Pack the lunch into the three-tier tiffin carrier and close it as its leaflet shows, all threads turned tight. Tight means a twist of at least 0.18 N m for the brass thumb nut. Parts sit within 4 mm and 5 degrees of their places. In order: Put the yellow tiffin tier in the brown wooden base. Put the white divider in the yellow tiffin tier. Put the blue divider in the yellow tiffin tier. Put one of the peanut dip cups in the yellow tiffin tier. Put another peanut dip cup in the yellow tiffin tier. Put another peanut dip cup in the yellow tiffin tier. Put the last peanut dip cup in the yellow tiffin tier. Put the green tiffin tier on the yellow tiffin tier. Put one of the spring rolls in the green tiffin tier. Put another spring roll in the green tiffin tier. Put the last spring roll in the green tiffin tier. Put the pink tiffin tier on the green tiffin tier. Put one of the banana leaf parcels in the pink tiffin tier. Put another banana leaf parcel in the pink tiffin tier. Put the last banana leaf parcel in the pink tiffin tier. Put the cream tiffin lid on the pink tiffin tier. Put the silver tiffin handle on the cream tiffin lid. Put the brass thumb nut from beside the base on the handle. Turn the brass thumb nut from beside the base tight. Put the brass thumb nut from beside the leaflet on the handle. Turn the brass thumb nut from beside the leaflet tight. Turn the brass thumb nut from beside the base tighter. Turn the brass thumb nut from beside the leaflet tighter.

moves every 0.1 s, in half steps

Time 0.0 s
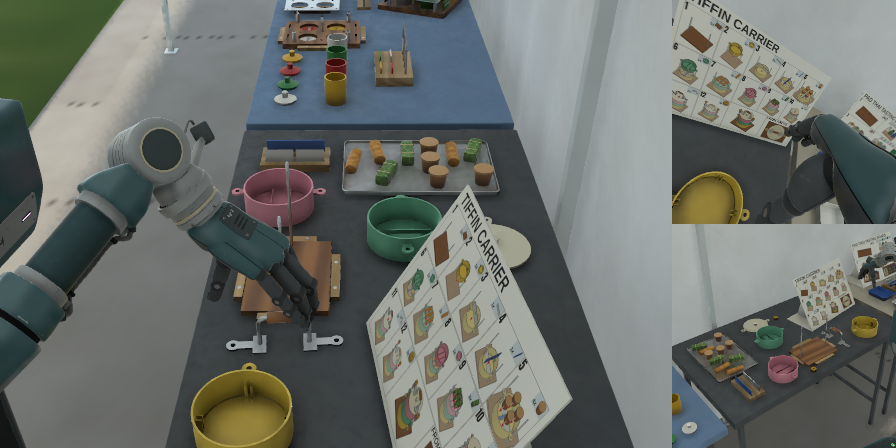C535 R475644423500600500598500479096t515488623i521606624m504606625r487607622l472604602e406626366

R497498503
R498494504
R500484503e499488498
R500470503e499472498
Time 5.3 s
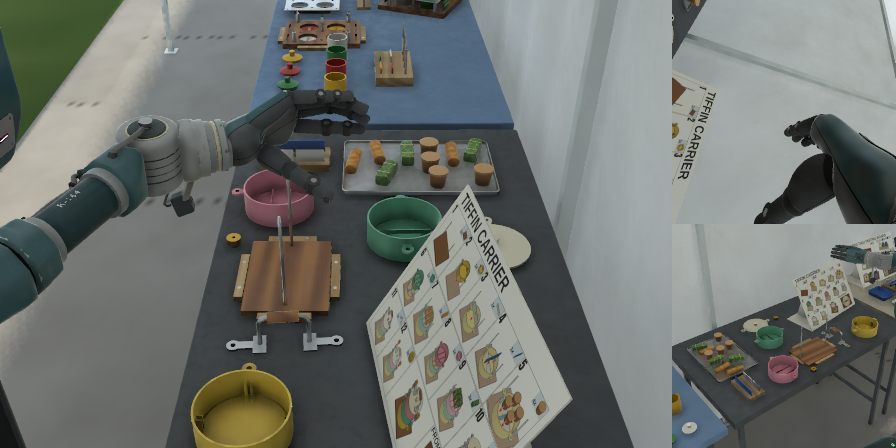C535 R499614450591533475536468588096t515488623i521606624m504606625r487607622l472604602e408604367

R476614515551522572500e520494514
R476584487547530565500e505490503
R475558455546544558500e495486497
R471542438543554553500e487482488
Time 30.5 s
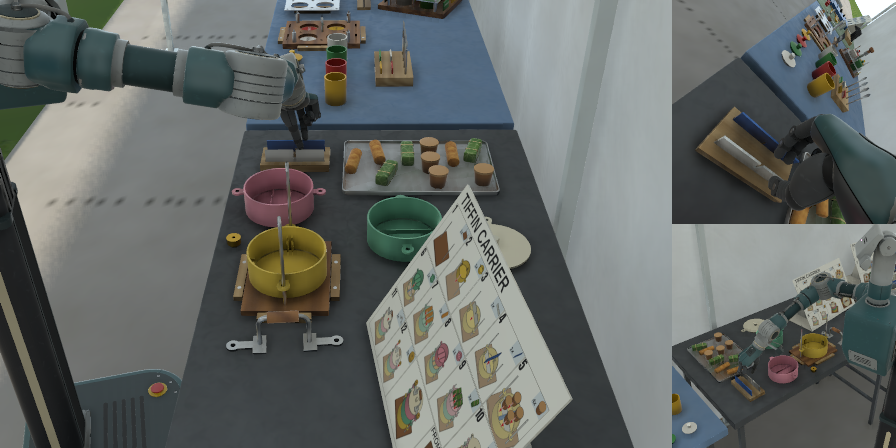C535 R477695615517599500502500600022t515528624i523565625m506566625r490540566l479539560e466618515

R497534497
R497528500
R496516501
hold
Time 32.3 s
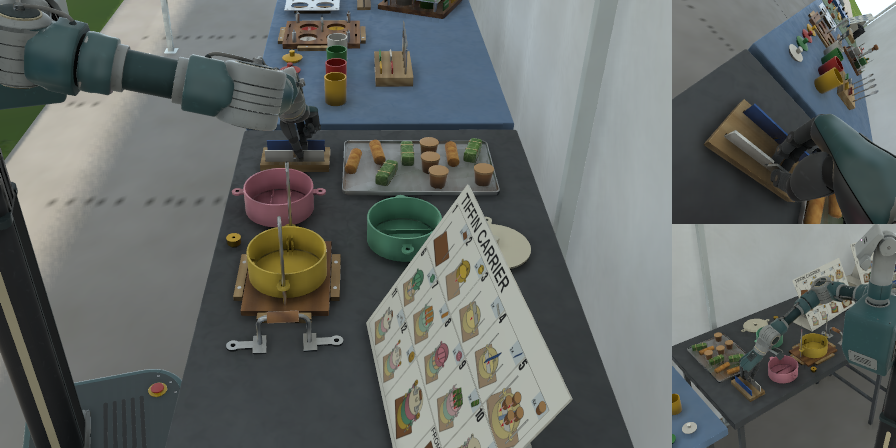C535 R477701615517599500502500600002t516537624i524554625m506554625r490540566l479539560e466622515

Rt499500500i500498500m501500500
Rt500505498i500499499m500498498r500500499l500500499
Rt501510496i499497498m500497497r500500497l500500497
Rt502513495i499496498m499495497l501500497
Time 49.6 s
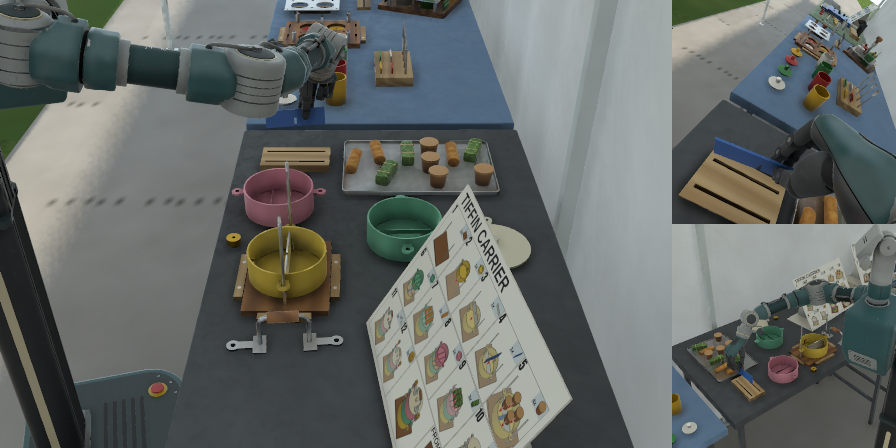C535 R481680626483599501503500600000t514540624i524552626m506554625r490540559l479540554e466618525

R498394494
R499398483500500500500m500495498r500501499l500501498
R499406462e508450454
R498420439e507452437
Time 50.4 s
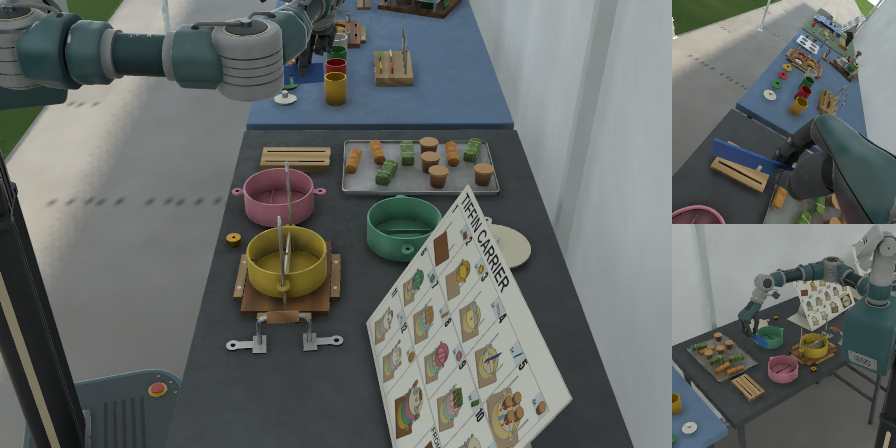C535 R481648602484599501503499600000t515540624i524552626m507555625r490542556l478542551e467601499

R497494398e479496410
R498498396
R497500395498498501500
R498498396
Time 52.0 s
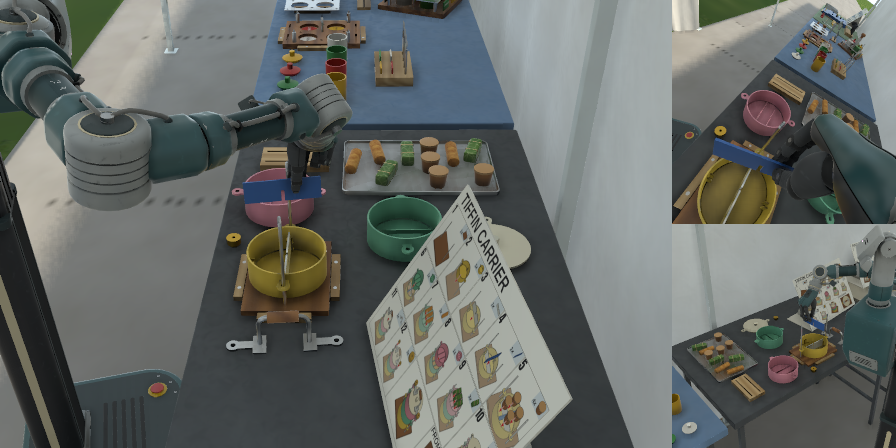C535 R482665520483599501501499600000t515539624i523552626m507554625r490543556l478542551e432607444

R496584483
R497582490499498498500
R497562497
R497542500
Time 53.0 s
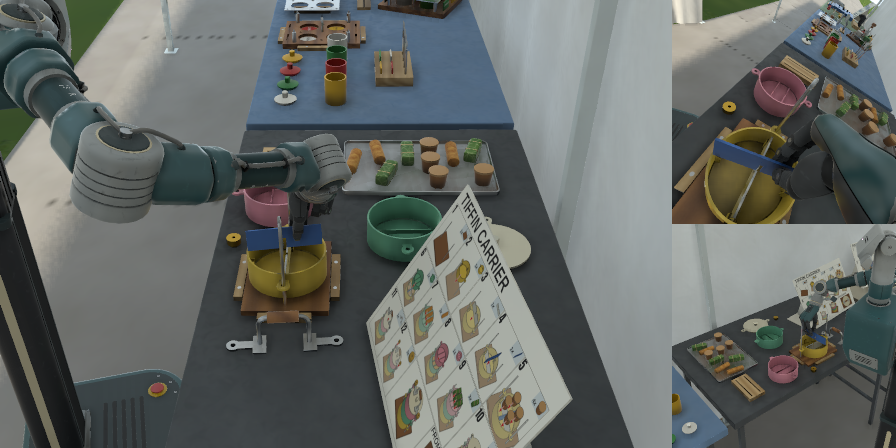C535 R482685518483599500501500600000t515539624i523552626m507554625r490543556l478542551e433612445

R498500501500504500500
R498500501503504500500
R497500503503504500500
hold
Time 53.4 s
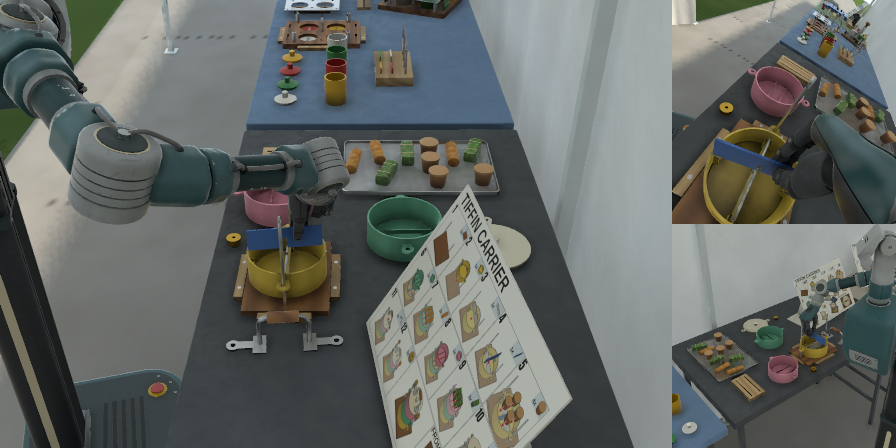C535 R482685518483598502504498600000t515539624i523552626m507554625r490543556l478542551e433612445

R497500503500504500500
hold
R498500501501504502500
R498502501503504500500
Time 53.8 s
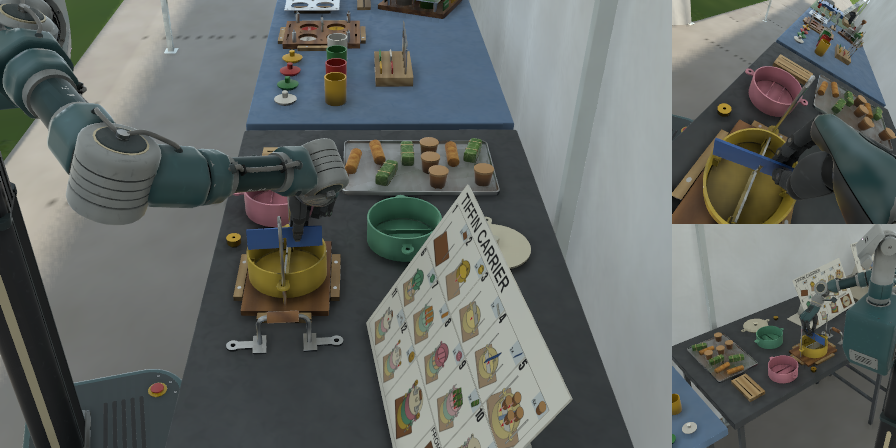C535 R482686518482598503507498600000t515539624i523552626m507554625r490543556l478542551e432612445

hold
R498500501502502499500
R498500501501504502500
R498500501501504502500
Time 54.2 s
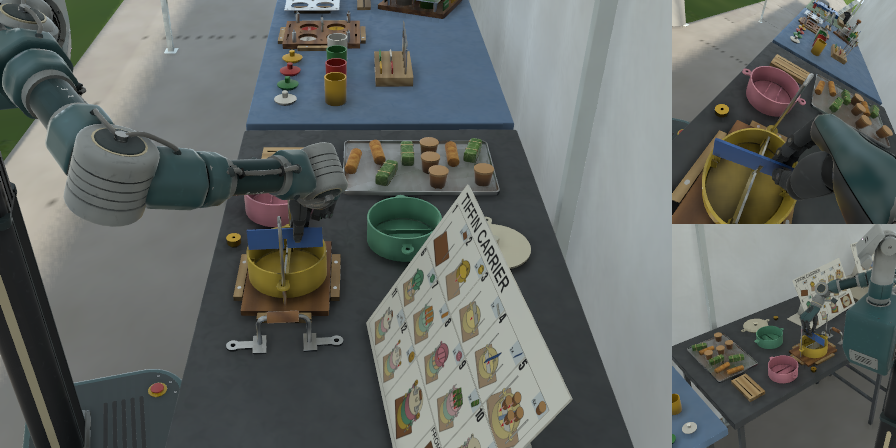C535 R482686518482598505509496600000t515539624i523552626m507554625r490543556l478542551e432612444

hold
R497500503500504500500
R497500503501504502500
R498500501503504500500
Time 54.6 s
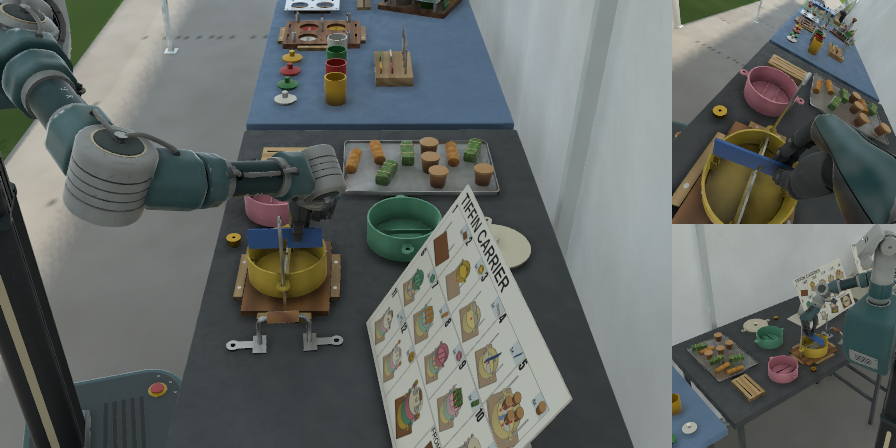C535 R482686518481598507511496599000t515539624i523552626m507554625r490543556l478542551e431613444

R498500501
R497500503501504502500
R497502503
R498506501
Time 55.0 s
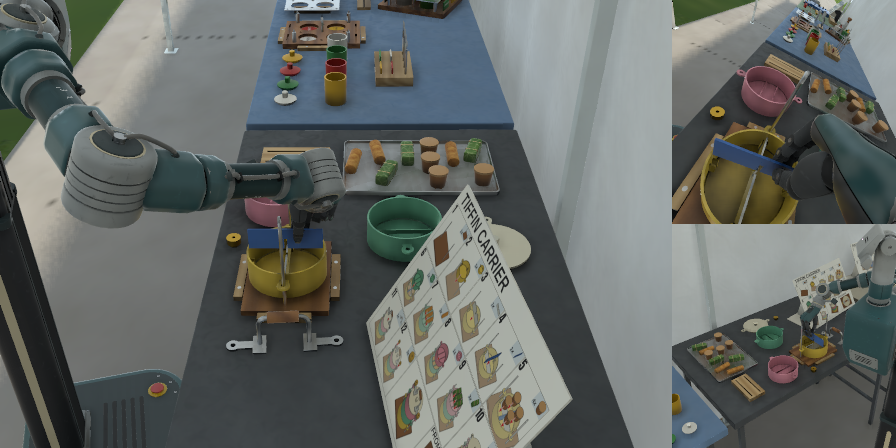C535 R482687518481598508514495599000t515539624i523552626m507554625r490543556l478542551e431613444

R498508501
R498510501
R497510503
R497510503
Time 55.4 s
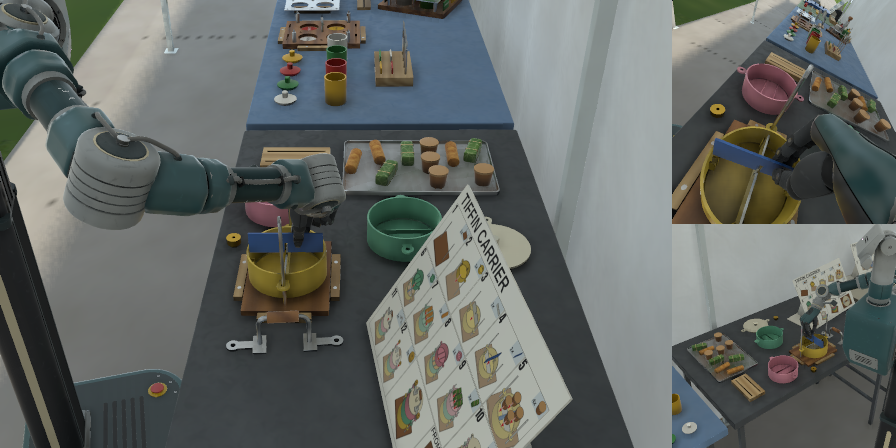C535 R482689518481598508514495599000t515539624i523552626m507554625r490543556l478542551e432614444

R498510501
R498510501
R497508503
R496508501e504498502
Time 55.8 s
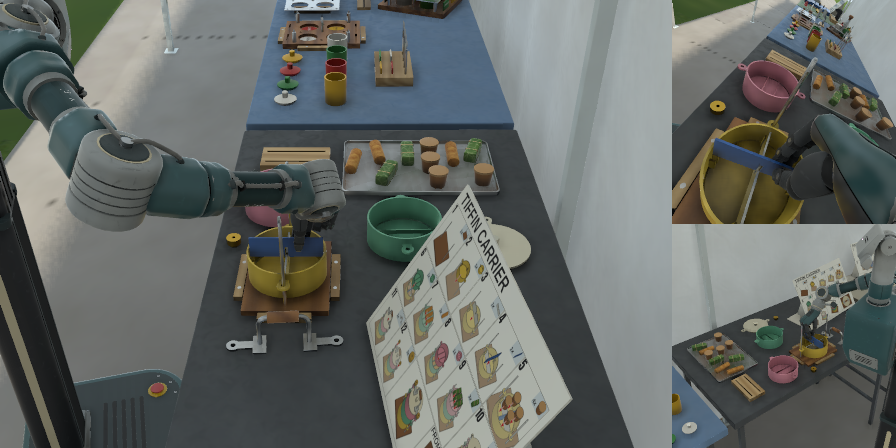C535 R482692518481598508514495599000t515539624i523552626m507554625r490543556l478542551e432615445

R496510501
R498510501
R497510503
R498510501
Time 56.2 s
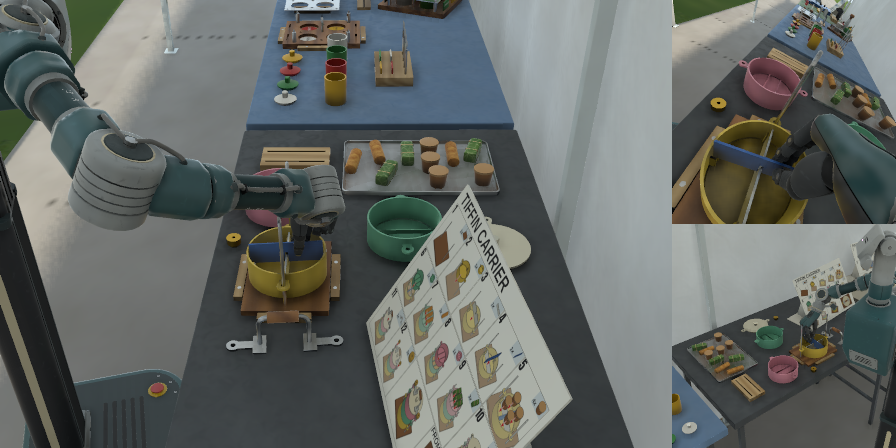C535 R482694518481598508514495599000t515539624i523552626m507554625r490543556l478542551e433615445

R497510500
R498510501
R498498501
hold
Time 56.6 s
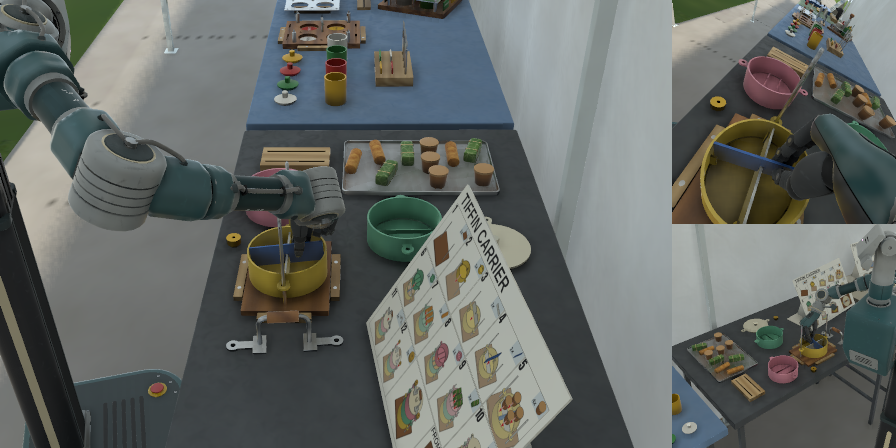C535 R482694518481598508514495599000t515539624i523552626m507554625r490543556l478542551e433615446

hold
R496500501
hold
hold
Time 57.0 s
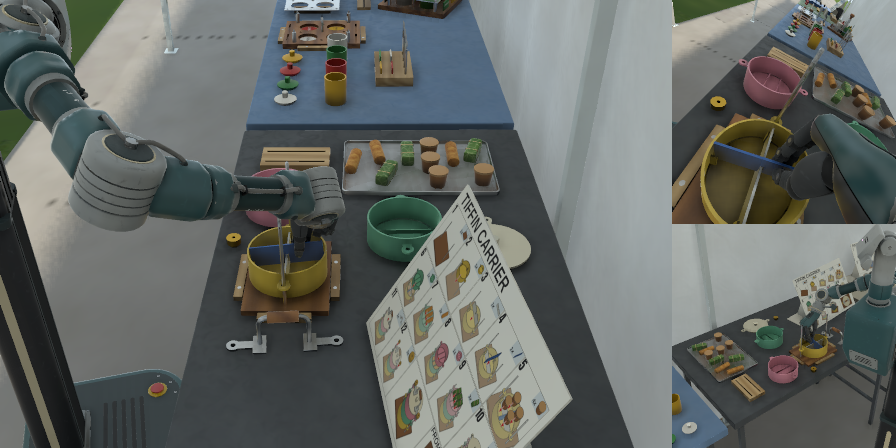C535 R482694518481598508514495599000t515539624i523552626m507554625r490543556l478542551e433615446

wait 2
R498496501
R498494501
R498494501501502502500
R498498501501502504500
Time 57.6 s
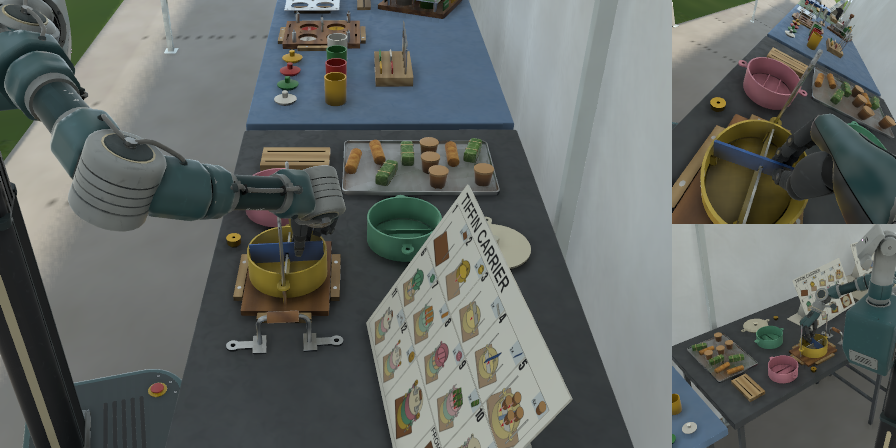C535 R482694518480598508514494599000t515539624i523552626m507554625r490543556l478542551e433615445

hold
R498500501500500503500
R497498500500502503500
R497500500500502503500
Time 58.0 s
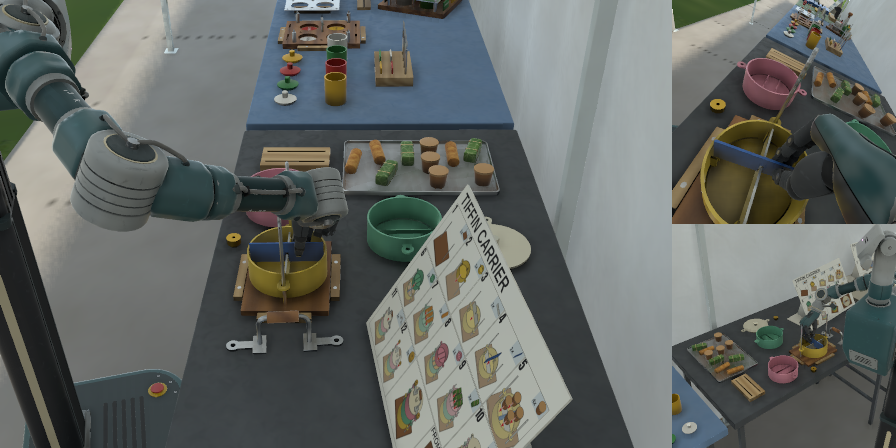C535 R483694518478597509515495599000t515539624i523552626m507554625r490543556l478542551e433615446

R498500501500500503500
R498500501500500506500
hold
R498500501500502503500
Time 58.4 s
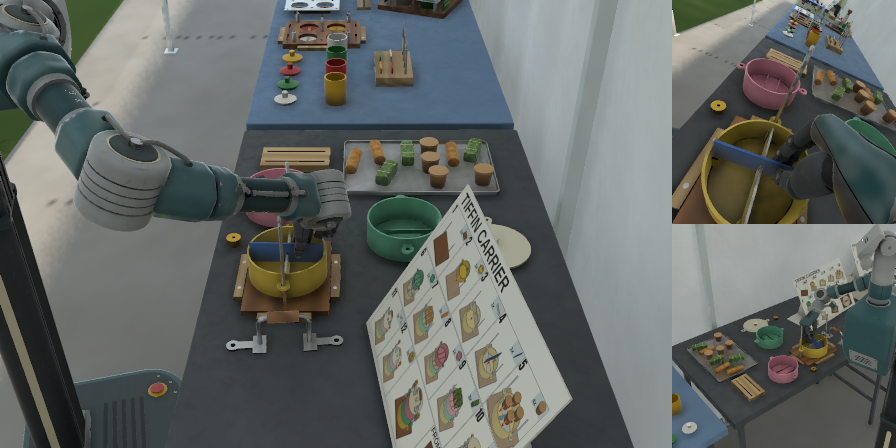C535 R483694518475596509516495599000t515539624i523552626m507554625r490543556l478542551e434616447

R498500501500502503500
R498502501500500503500
R498504501
R498508501
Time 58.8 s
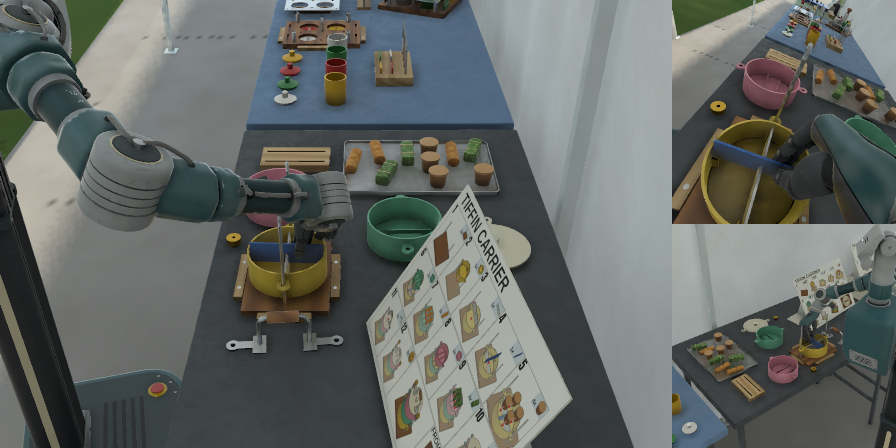C535 R483695518473596509516495599000t515539624i523552626m507554625r490543556l478542551e435616447

R497510500
R497510500
R496512501
R496496501
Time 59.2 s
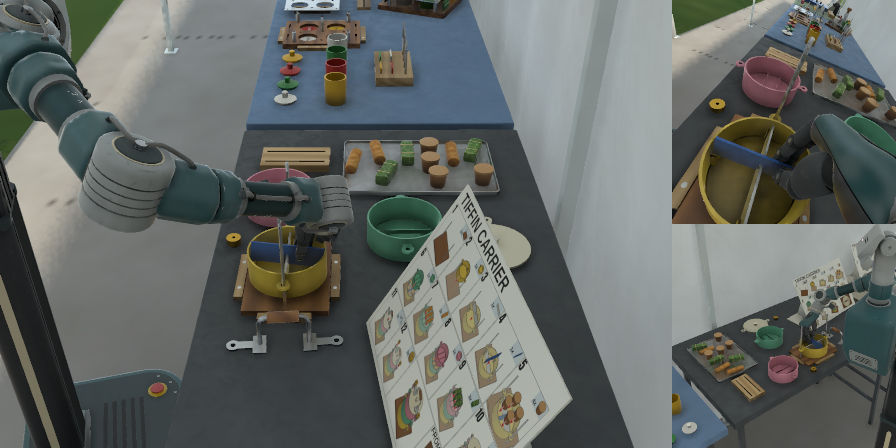C535 R483696518473596509516495599000t515540624i523552626m507554625r490543556l478542551e435617448

hold
hold
hold
hold
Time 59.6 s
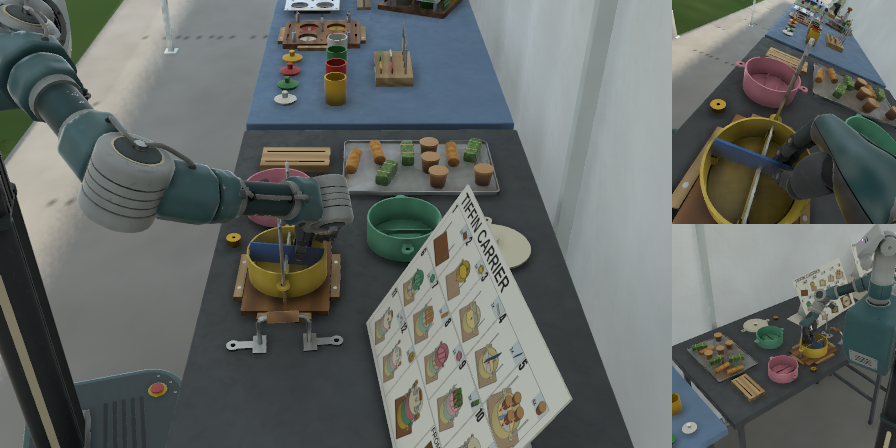C535 R483696518473596509516495599000t515540624i523552626m507554625r490543556l478542551e435617447

hold
hold
R497494503
R497492503
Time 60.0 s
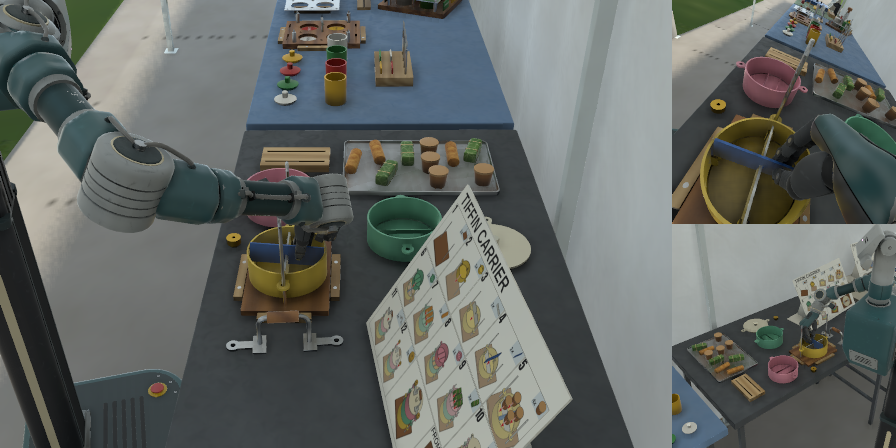C535 R483695518473596509516495599000t515540624i523552626m507554625r490543556l478542551e434617447

R497494503500500497500
R498498501499500496500
R497498503499500496500
R497498503499500496500
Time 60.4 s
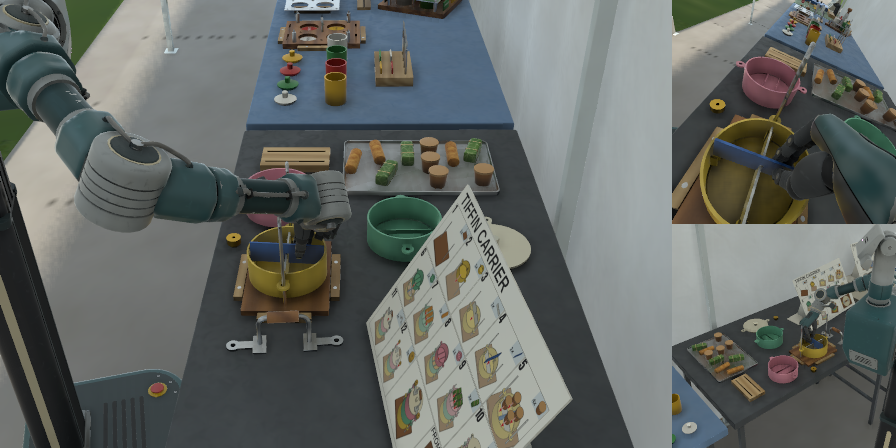C535 R483695518475596509516495599000t515540624i523552626m507554625r490543556l478542551e434616447

R497498503
R497498503500500497500
R497498503500500494500
hold
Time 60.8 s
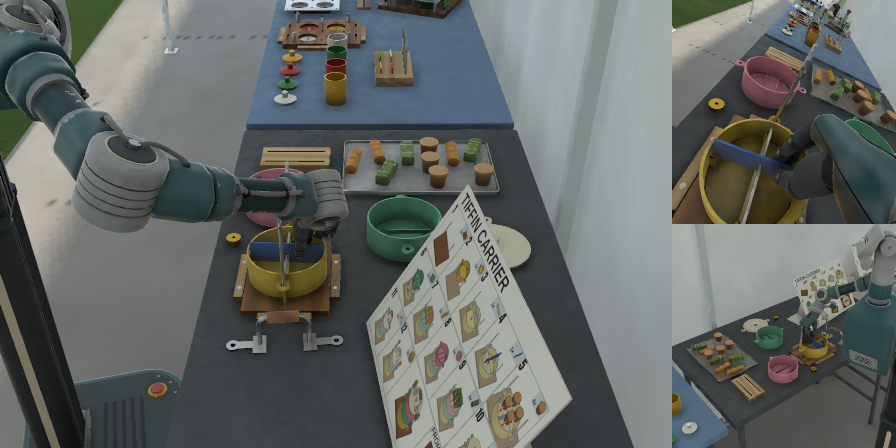C535 R483695518478597509516495599000t515540624i523552626m507554625r490543556l478542551e433616446

R496496501499500496500
R497496503499500496500
R497498503
R497502503500500497500
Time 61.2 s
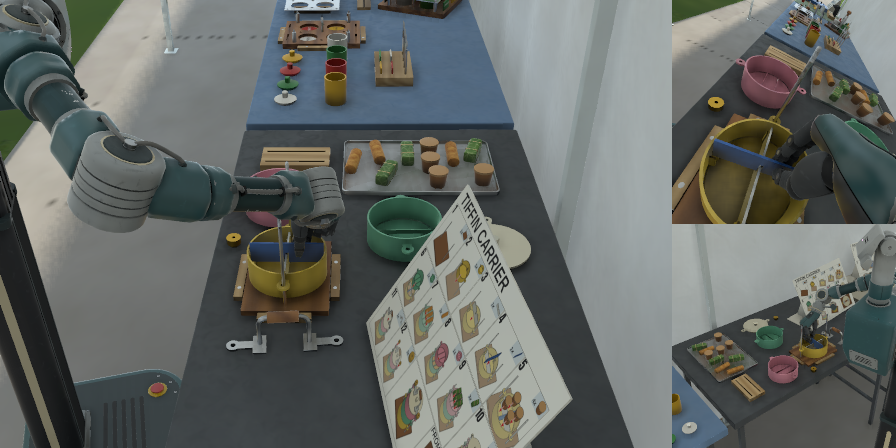C535 R483694518480598508516495599000t515540624i523552626m507554625r490543556l478542551e432615445

R498506501
R498508501
R497508503
R496510501
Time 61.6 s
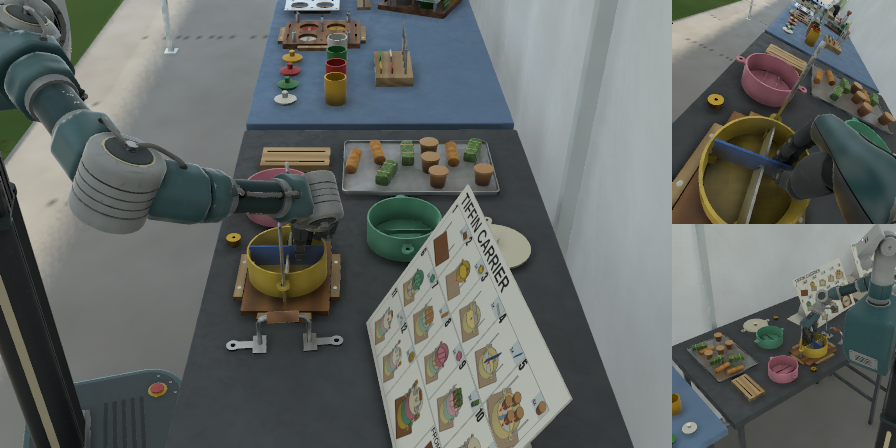C535 R483696518481598508516495599000t515540624i523552626m507554625r490543556l478542551e432616446

R496510501
R497510503t502511496i499492497
R498508501
R498508501
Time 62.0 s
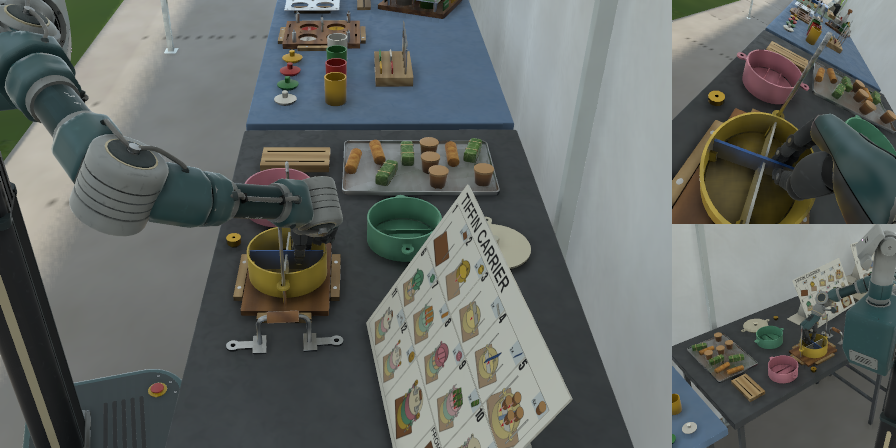C535 R483699518481598508516495599000t515539624i524552626m507554625r490543556l478542551e433617446

R497508503
R497510503
R497510503
R498508501
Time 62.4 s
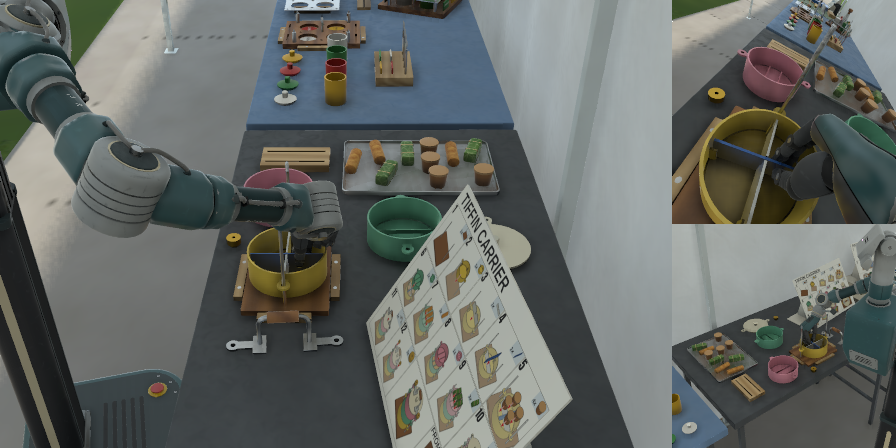C535 R483700518481598509516494599000t515539624i524552626m507554625r490543556l478542551e433618447

R498498501
hold
hold
hold
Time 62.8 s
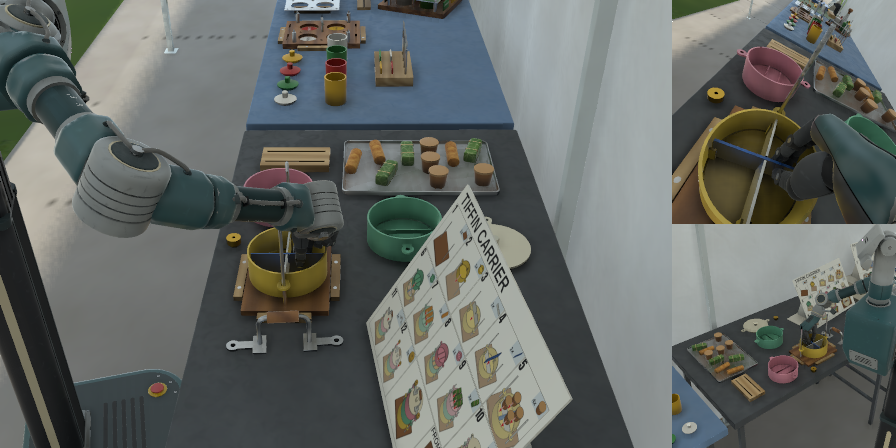C535 R483700518481598508516495599000t515539624i524552626m507554625r490543556l478542551e433618447

hold
R496500501
Rt501506498i499496498m499497499
Rt500501500i500499500m500499500
Rt500499500i500501500m500501500
Rt500498500i500502500m500502500
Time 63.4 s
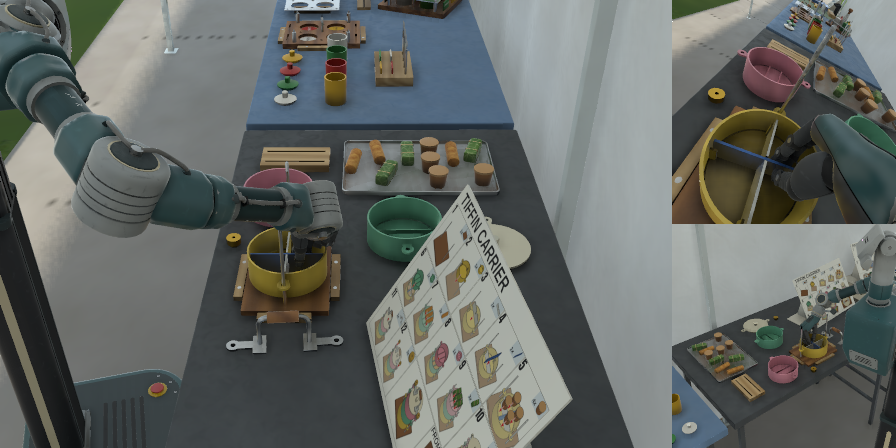C535 R483700518481598508516495599001t515538624i524553626m507555625r490543556l478542551e433618446

Rt500498500i500502500m500503500
Rt500498500i500503500m500503500
Rt500494500i500509500m500505500r500498502l500499501
Rt500496500i499508500r500499504l501498505
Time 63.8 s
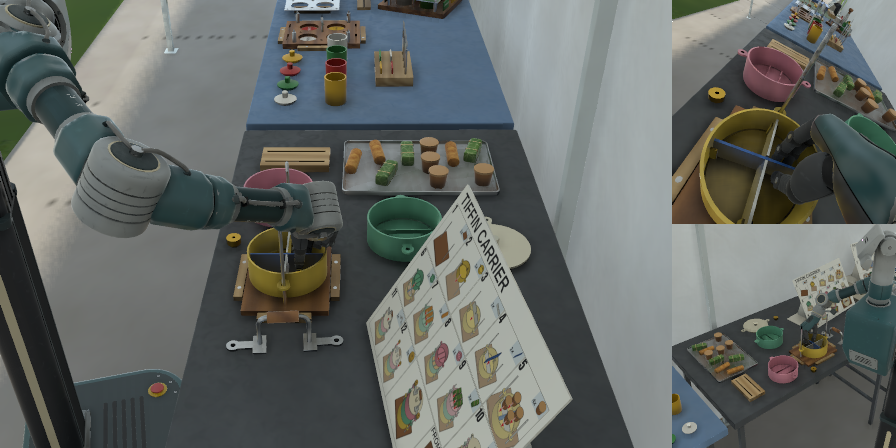C535 R483700518481598508516495599010t514534624i524558626m506560625r490542557l478541551e433618446

Rr500497505l500499504
Rr500499507l500499503
R498490501i500500499r500499506l501498503
R498474501r500501505l501498503
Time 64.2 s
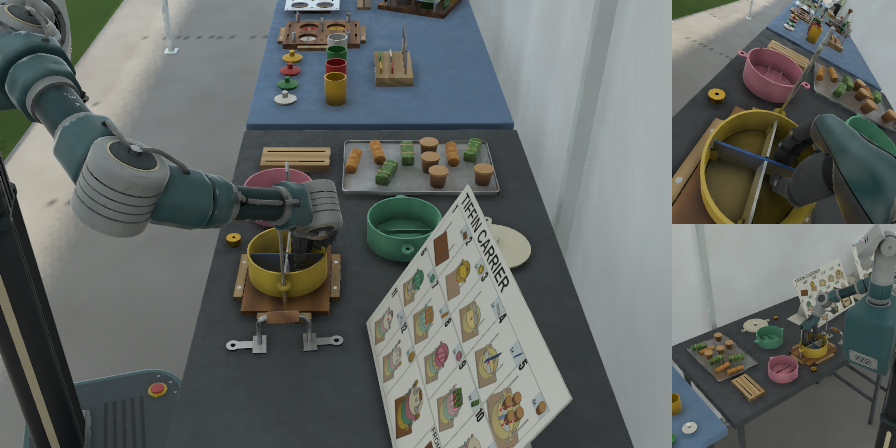C535 R483699518481598508516495599014t515532624i523562625m506561625r490540565l479539556e433618446

R503460503499502498500r500500503
R511452509495506497500r500500501
R524452516489514493500l500501501
R539460524487522490500
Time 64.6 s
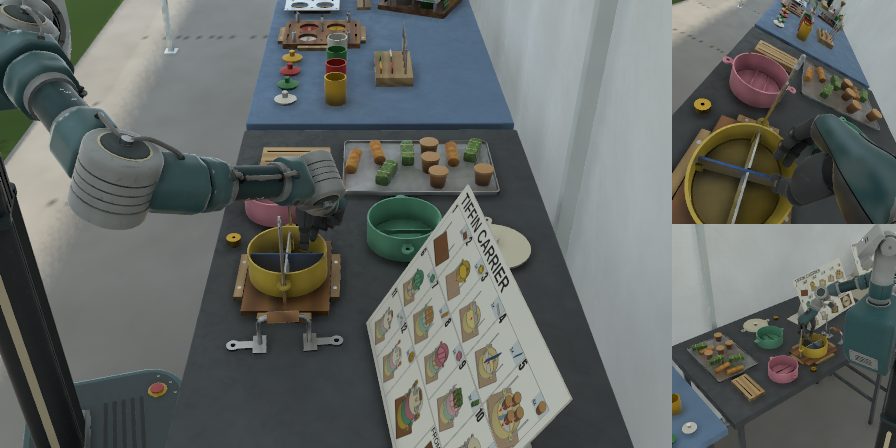C535 R487690520485599505523499597014t515532624i524562625m506561625r490540566l479538558e433614445

R549468529484528487500l500501501
R552470530481530484500
R552470530481530484500
R549470529484528485500e529484522
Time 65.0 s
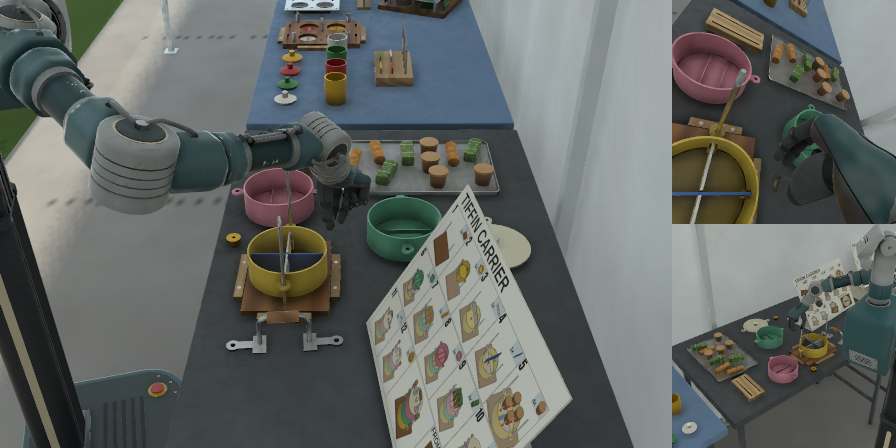C535 R498683526495600494544507590014t515532624i524562625m506561625r490540566l478539559e438611449

R540476526488524486500e525486520
R528482518491518489500e519490516
R515488511495512494500
hold
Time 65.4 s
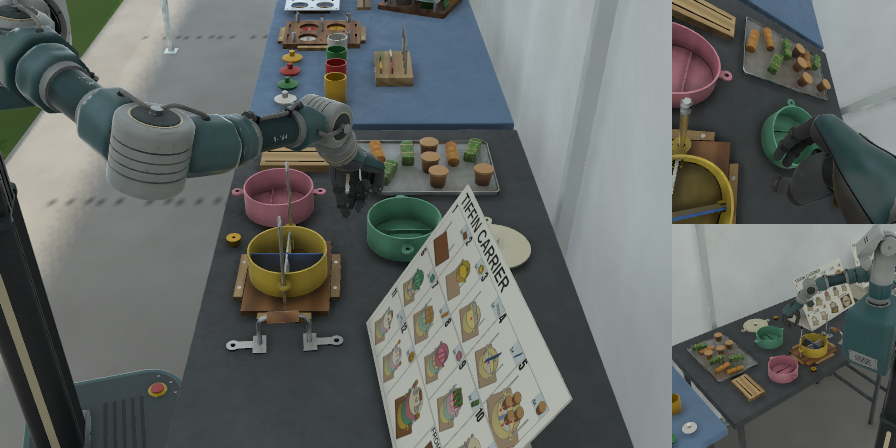C535 R504680529500599489554509583014t515532624i524562625m506561625r490540566l478539559e442609452

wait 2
Rt500499500i500502501
Rt500491502i499511503m499495496
Rt500475503i498527503m499482478
Rt500463500i495535500m499483462
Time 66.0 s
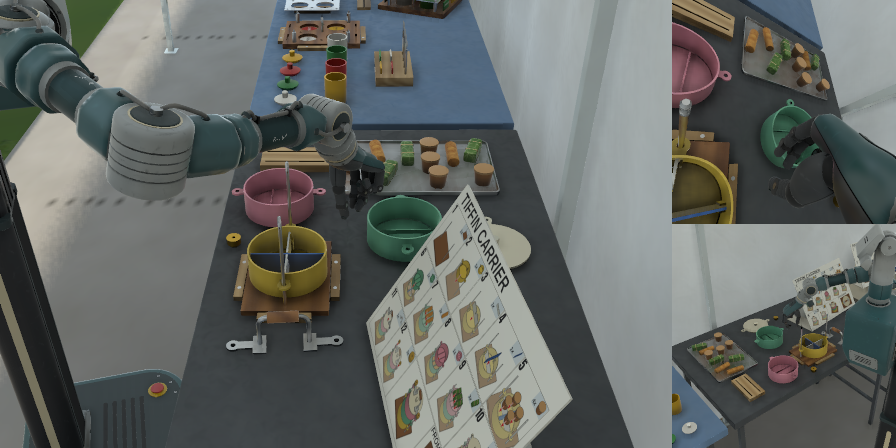C535 R504680529500599490554509583025t514523626i523573628m505554619r490540566l478539559e442609452

Rt501465497i496532496m501490459
Rt501477496i494519495m501497473
hold
Rm500500494
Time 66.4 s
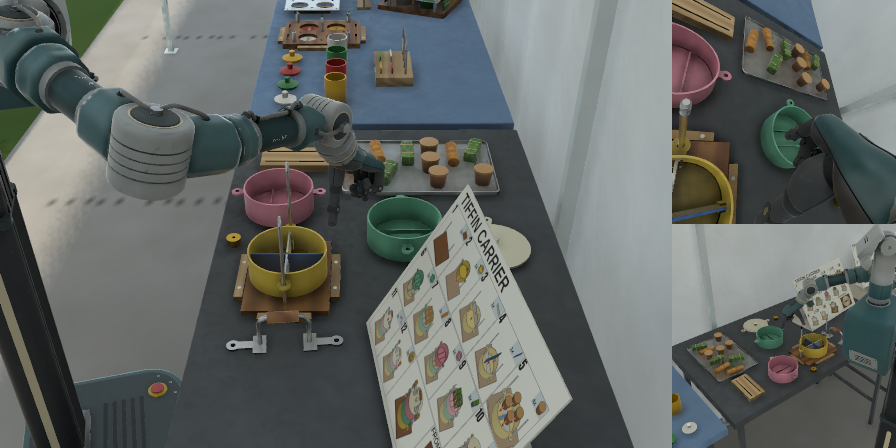C535 R504680529500599490554509583068t515489623i517602625m506543578r490540566l478539559e442609452

hold
B502502500
B507508500
B516518500
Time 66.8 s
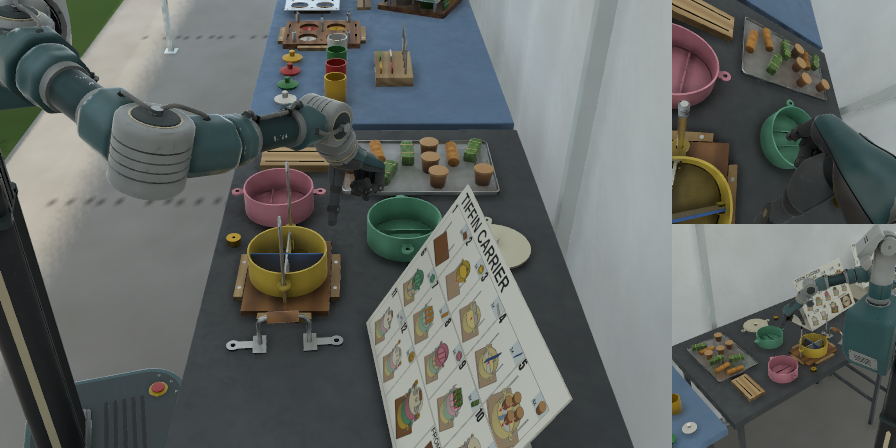C535 R505680530500599490554509583070t515488623i516602625m506544574r490540566l478539559e443609454

R501500507 B525529500
B533538500
B538543500
B540546500
